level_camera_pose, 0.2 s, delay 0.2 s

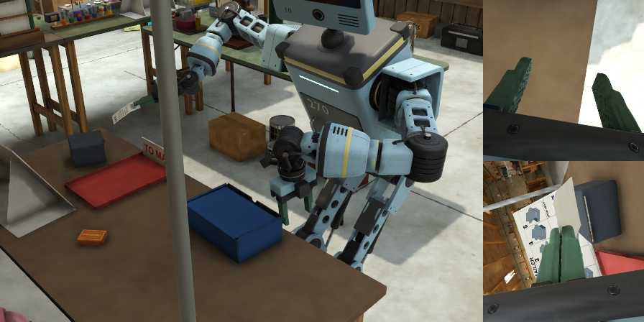R -393 802 1902, -92 28 -26, 27 96 8, 0. L 125 823 1215, 12 99 7, 83 -13 55, 65. Base. Camera 956, -1 48 88, 100 2 0
R402701725408528474527596508000 L531706554512599507583487555065 B500500500

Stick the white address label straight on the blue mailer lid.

B470540445
